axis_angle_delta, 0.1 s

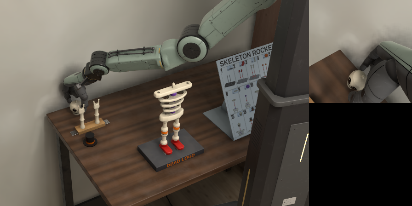R 446 582 42, 0 0 -100, 85 53 0, 40, tips 20 16 149, 20 96 150, 8 52 89, -13 48 79. Base. Camera -1129 776 1216, 76 -25 -60, -28 -96 3

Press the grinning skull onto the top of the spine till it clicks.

position: 0.0 -0.1 -0.1; gripper: 3.6; thumb: 0.0 0.4 0.0; index: 0.0 -0.3 0.0; middle: 0.0 0.0 0.0; ring: -0.1 0.0 0.0
base: 0.0 0.0 0.0
